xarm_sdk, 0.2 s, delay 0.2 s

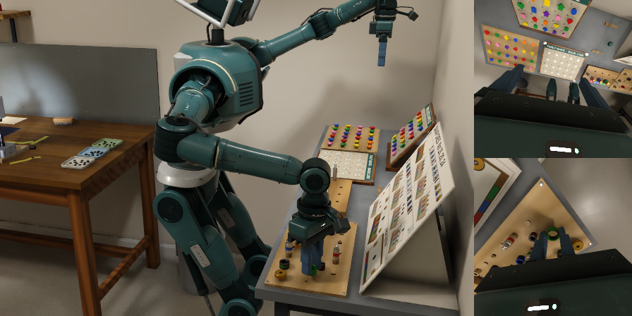R 393 -533 30, 1 0 -100, -49 -87 0, 24. L 501 226 343, 0 0 -100, 0 -100 0, 110. Base. Camera 500 -1527 655, -25 90 -36, 97 26 -1
right.set_servo_cartesian([393.2, -532.8, 30.4, 180.0, -0.4, -29.1])
right.set_gripper_position(182)
left.set_servo_cartesian([501.1, 225.8, 342.9, -180.0, 0.0, 0.0])
left.set_gripper_position(850)
base.move(0.0, 0.0, 0.0)

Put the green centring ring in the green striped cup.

right.set_servo_cartesian([389.0, -482.4, 88.5, 179.9, -0.4, -29.1])
right.set_gripper_position(131)
left.set_servo_cartesian([500.9, 226.1, 343.0, -180.0, 0.0, 0.0])
base.move(-0.1, -0.1, 0.0)
